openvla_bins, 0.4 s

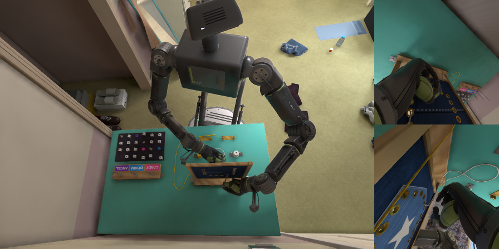R 189 205 1063, 77 34 -55, 38 44 81, 5, tips 17 32 106, 18 62 108, 7 43 74, -10 41 66, -21 39 60. L 162 287 1019, -89 -11 44, -30 -59 -75, 0, tips 18 -37 106, 19 -52 108, 6 -45 63, -10 -42 56, -22 -42 51. Base. Camera 1206, -14 -40 -91

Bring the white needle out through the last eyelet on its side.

97 101 135 91 94 118 14 128 128 128 128 128 128 128 128 128 128 128 128 128 128 128 120 141 95 113 121 138 0 128 128 128 128 128 128 128 128 128 128 128 128 128 128 128 128 128 128
